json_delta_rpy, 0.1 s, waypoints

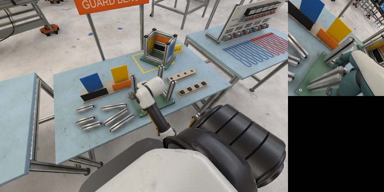R 383 -266 194, 1 -3 -100, 99 -14 1, 49, tips 15 15 125, 24 78 126, 7 79 126, -10 41 64, -22 39 58. Base. Head -35 55. Camera 49 -45 766, 47 -33 -82, -57 -82 0

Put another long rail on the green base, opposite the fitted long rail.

{"arm": {"position": {"x": -0.5, "y": 0.3, "z": 23.4}, "rotation": {"roll": -0.3, "pitch": 0.6, "yaw": 0.0}, "grip": 0.50, "thumb": {"thumb_x": 0.0, "thumb_y": -0.6, "thumb_z": 0.0}, "index": {"index_x": 0.0, "index_y": -0.1, "index_z": 0.0}, "middle": {"middle_x": 0.0, "middle_y": 0.3, "middle_z": 0.0}, "ring": {"ring_x": 0.0, "ring_y": -0.6, "ring_z": 1.1}, "little": {"little_x": 0.3, "little_y": -0.1, "little_z": 0.8}}, "base": {"forward": -0.1, "left": -0.9, "turn_left": 0.0}, "head": {"pan": 0.7, "tilt": -0.1}}
